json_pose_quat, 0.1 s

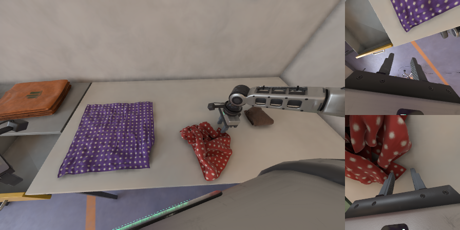R 352 -356 836, 0 0 -100, 97 -25 0, 42. L 318 386 983, 0 30 -95, -77 -61 -18, 45. Base. Head -17 52. Camera 112 -22 1342, 59 -18 -78, -30 -96 0
{"right": {"position": [0.352, -0.356, 0.836], "rotation": [0.000, 0.789, 0.614, -0.001], "gripper": 0.042}, "left": {"position": [0.318, 0.386, 0.983], "rotation": [0.135, -0.894, 0.423, 0.066], "gripper": 0.045}, "base": [0.000, 0.000, 0.000], "head": [-0.301, 0.900]}

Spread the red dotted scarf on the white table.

{"right": {"position": [0.351, -0.356, 0.823]}}
